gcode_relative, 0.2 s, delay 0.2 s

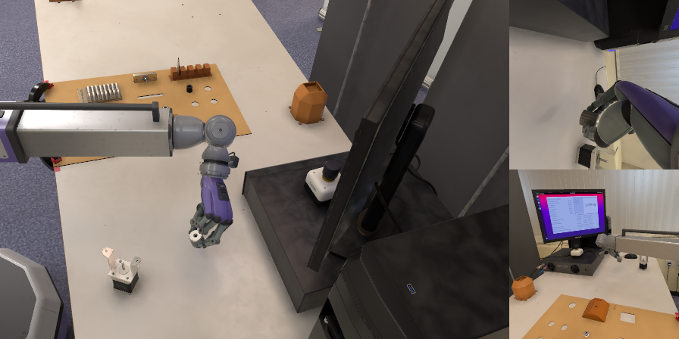R 260 -702 80, -54 31 -78, -50 -87 0, 23, tips 16 27 122, 24 64 123, 7 65 123, -8 29 64, -17 31 56. Camera -255 -962 921, 66 21 -73, 41 -90 11

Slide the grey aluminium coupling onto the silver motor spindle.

G91 G1 X0.9 Y0.7 Z-14.4 A1.8 B4.3 C6.0 S8.6
